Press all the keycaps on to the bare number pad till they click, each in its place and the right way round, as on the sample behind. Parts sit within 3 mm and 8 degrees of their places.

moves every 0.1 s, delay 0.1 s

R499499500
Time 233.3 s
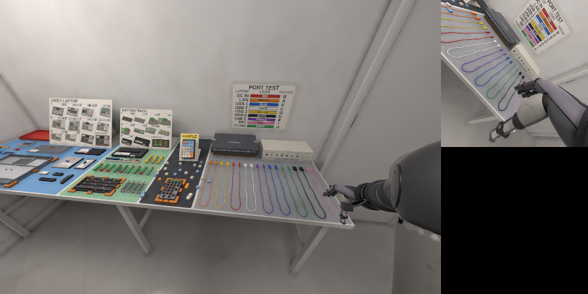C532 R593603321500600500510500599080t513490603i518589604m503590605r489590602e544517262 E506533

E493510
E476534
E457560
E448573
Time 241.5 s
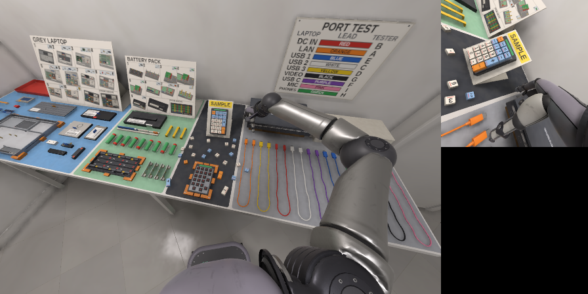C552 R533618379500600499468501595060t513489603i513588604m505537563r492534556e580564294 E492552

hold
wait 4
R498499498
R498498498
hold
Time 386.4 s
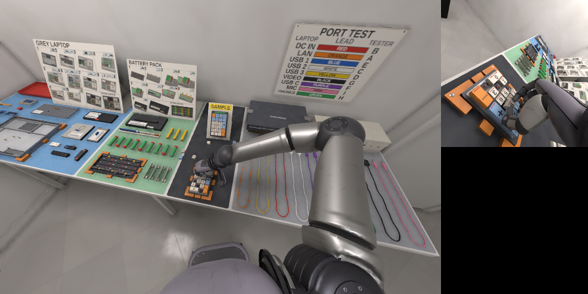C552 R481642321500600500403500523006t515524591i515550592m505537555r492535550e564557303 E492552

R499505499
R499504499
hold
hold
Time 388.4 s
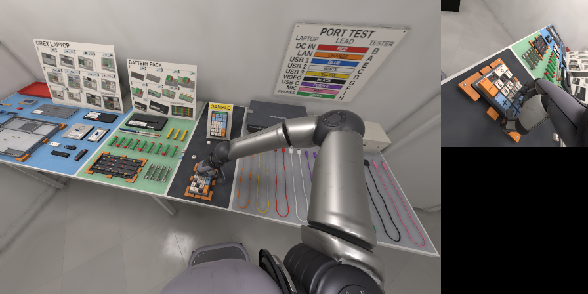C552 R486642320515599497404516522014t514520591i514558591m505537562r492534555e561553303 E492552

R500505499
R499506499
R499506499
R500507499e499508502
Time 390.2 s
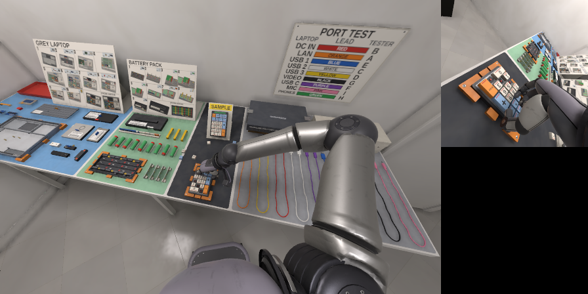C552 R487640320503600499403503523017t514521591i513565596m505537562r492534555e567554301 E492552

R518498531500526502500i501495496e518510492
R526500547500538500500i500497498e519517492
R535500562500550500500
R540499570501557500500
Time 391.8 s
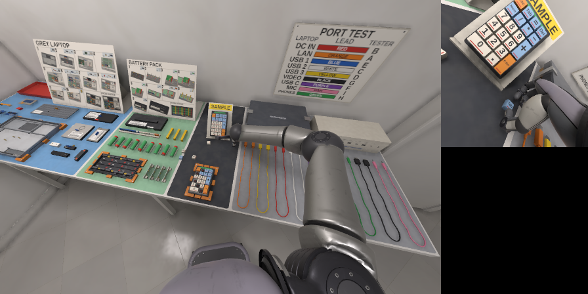C552 R518648375500600500520500598014t514521591i514559592m505537562r492534555e563570304 E492552

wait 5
R500502499500499499500t500504500i501495500
R501505499
R500505499i501495500
R500502499500499500500t500502500i500495500
R499500499t500502500i500495500
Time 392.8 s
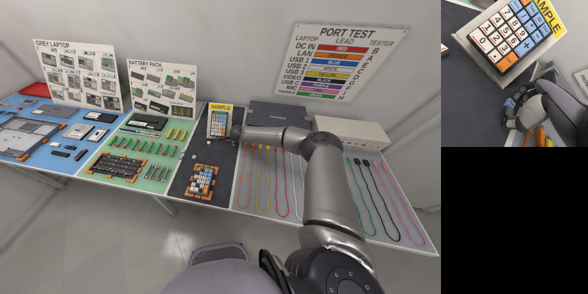C552 R519649374500600500519500598008t515524591i515554592m505537562r492534555e563571304 E492552

Rt500502500i500495500
Rt500499499i500499499
R499499499t500502498i501497498m500500498r500500499
R499493499500501500500m500500497r500500497
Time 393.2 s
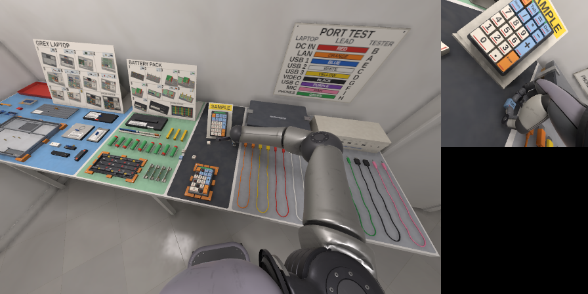C552 R518649374500600500518500598006t514525591i515551592m505537562r492534555e563571304 E492552

R498486498t501504499i501497499
R494476494i500496499m500500497
R488471486500501500500r500500498
R477474474m500500497
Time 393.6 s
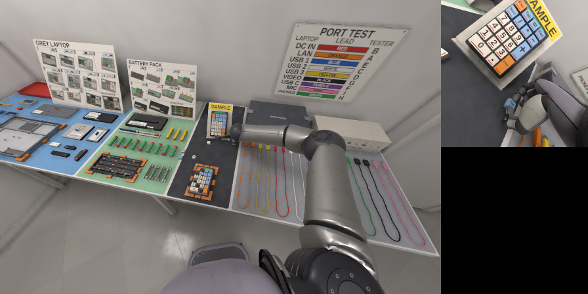C552 R518647374500600500519500598006t515525591i516551592m505537560r492534552e564569304 E492552

R466483461e497492501
R456492450500501499500i501496498m500500498r500501499
R450497443
R447499440
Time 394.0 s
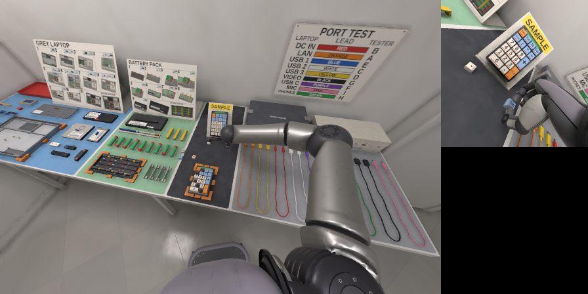C552 R507638362500600500520500598006t515525591i515550592m505537556r492534551e563564304 E492552

R447500440499501500500e467502510
R452500444e465505509
R458501452
R470504465
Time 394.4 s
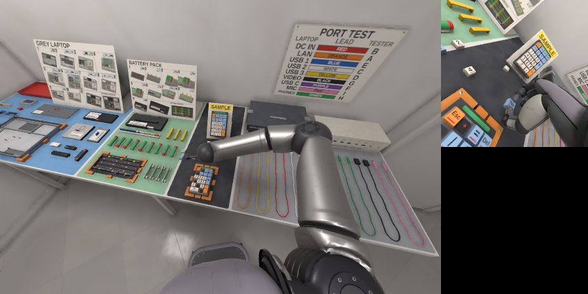C552 R489639341500600500522500598006t515525591i515550592m505537556r492535550e553565308 E492552

R480508477500500500500
R490507488
R496504495
hold
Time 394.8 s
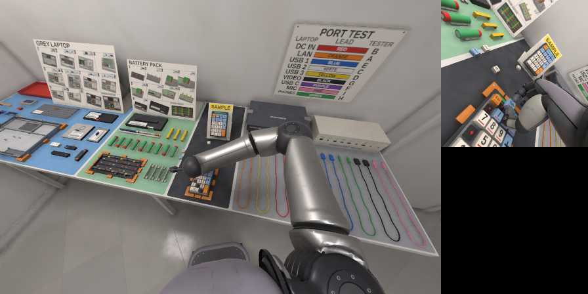C552 R480641331500600500522500598006t515525591i515550592m505537556r492535550e544567309 E492552

hold
hold
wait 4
R499503500
R499506500500499500500
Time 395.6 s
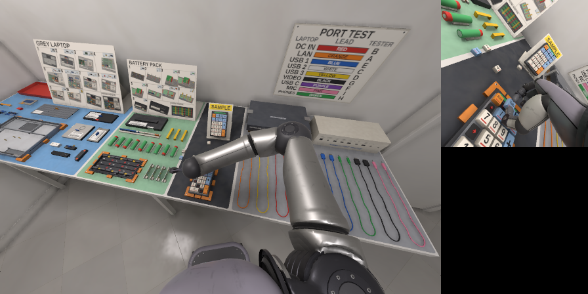C552 R480641331500600500522500598006t515525591i515550592m505537556r492535550e544567309 E492552

R499507500
R499506500
R499505499
R499503499
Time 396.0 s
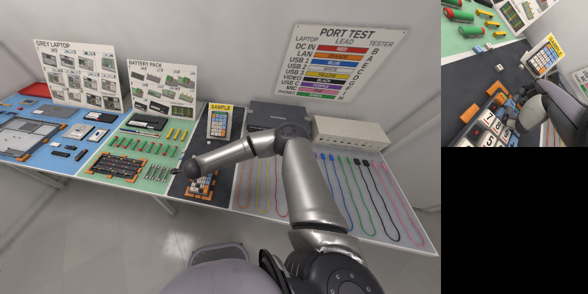C552 R480644331500600500521500598006t515525591i515550592m505537556r492535550e544568309 E492552

hold
hold
Rt500502499i500498499
R500499500t500500501i500499500
R500495500496500501500t500498500i500502500
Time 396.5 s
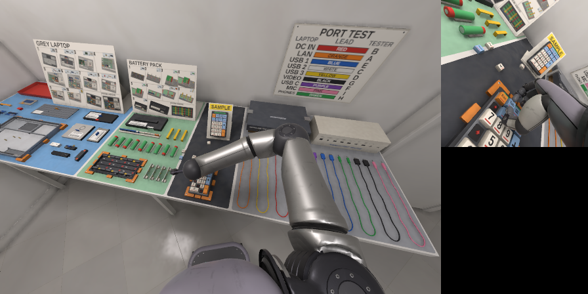C552 R480644331500600500521500598006t515525591i515550592m505537556r492535550e543568309 E492552

R500492499492500502500t500497500i500503500
R501492493489500503500t500496500i500505500
R502495487489500502500t499497500i499507500m500500502r500500502e513502499
R501497488492500502500t499499499i499505499m500500504r500499503
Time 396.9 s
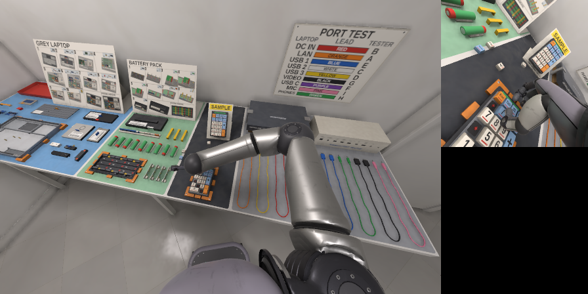C552 R480642329498599490521510597012t515521591i515554592m505537556r492535550e546567309 E492552

Rm500500505r500499504
Rm500500504
Rr500500502
Rm500500502
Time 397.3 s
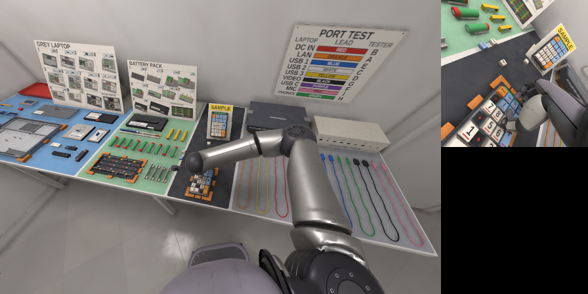C552 R480643327496599485521516597014t514521590i514558591m505537561r492534554e548569308 E492552

R499499498
R496500495
R494501493500499499500
R495502494
R497503496
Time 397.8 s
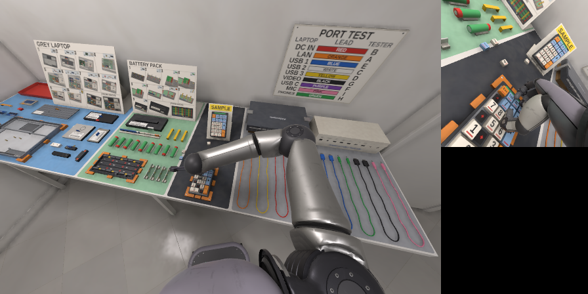C552 R479643326497599485520516597014t514521590i514558591m505537563r492534555e547569309 E492552

R499505498
R499506499
R499506500
R499507499i500500501
